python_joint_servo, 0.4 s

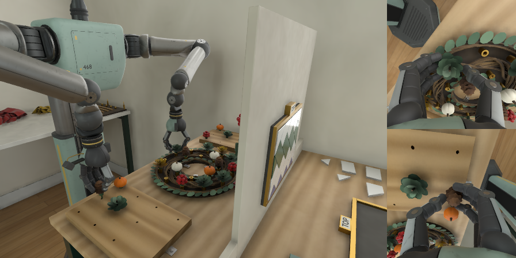R joints 95 49 -124 128 -63 -15 -21, 372 -231 54, 0 0 -100, -100 -9 0, 28, tips 0 -18 143, 23 11 144, 0 28 147, -23 12 144. L joints 90 38 -120 122 -64 -15 26, 385 175 37, 0 -1 -100, 81 58 -1, 49, tips 0 30 144, 23 -28 146, 0 -36 147, -23 -27 146. Torso joints 817. Base. Camera 946 -581 470, -49 80 -34, 85 52 0
right.servo_j([1.665, 0.847, -2.166, 2.226, -1.100, -0.263, -0.364])
right.gripper.move(0.028)
right.move_thumb(0.000, -0.018, 0.143)
right.move_index(0.023, 0.011, 0.144)
right.move_middle(0.000, 0.028, 0.147)
right.move_ring(-0.023, 0.012, 0.144)
left.servo_j([1.573, 0.670, -2.092, 2.130, -1.109, -0.265, 0.446])
left.gripper.move(0.049)
left.move_thumb(0.000, 0.030, 0.144)
left.move_index(0.023, -0.028, 0.146)
left.move_middle(0.000, -0.036, 0.147)
left.move_ring(-0.023, -0.027, 0.146)
torso.move(0.817)
base.move(0.000, 0.000, 0.000)

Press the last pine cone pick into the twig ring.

right.servo_j([1.795, 0.777, -2.057, 2.257, -1.213, -0.083, -0.234])
right.gripper.move(0.014)
right.move_thumb(0.000, 0.003, 0.133)
right.move_index(0.023, 0.006, 0.141)
right.move_middle(0.000, -0.002, 0.136)
right.move_ring(-0.023, 0.006, 0.142)
left.servo_j([1.573, 0.670, -2.092, 2.127, -1.109, -0.266, 0.443])
left.gripper.move(0.052)
left.move_thumb(0.000, 0.031, 0.144)
left.move_index(0.023, -0.030, 0.146)
left.move_middle(0.000, -0.038, 0.147)
left.move_ring(-0.023, -0.029, 0.146)
